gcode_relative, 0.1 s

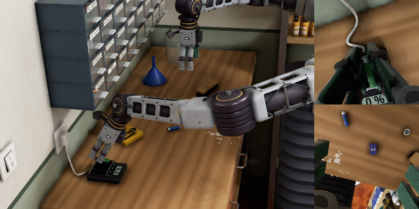R 560 -123 244, 0 0 -100, 0 -100 0, 112. L 798 290 73, 50 0 -87, -1 -100 0, 13. Camera 216 1649 1030, 23 -85 -47, -97 -24 -4

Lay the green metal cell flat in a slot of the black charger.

T2 G91 G1 X-1.5 Y-0.2 Z-4.0 A0.0 B0.0 C0.0 S7.2
